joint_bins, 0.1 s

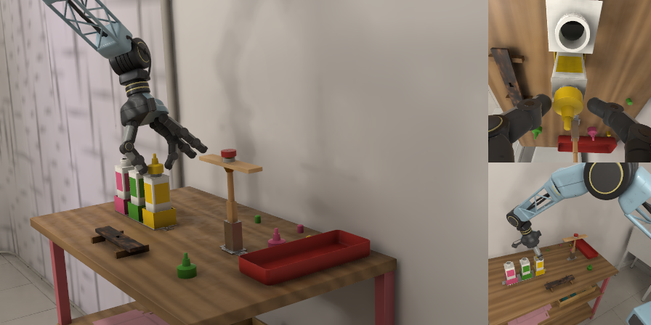R joints -47 55 -12 75 -9 62 36, 703 427 161, 5 -34 -94, 99 14 0, 47, tips 0 -36 176, 30 123 158, 0 34 178, -30 124 158. Torso joints 582. Camera 165 -1229 516, 42 88 -21, 90 -44 -5

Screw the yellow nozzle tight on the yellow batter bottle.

128 128 128 128 128 129 128 78 128 128 128 128 128 128 128 128 128 128 128 127 128
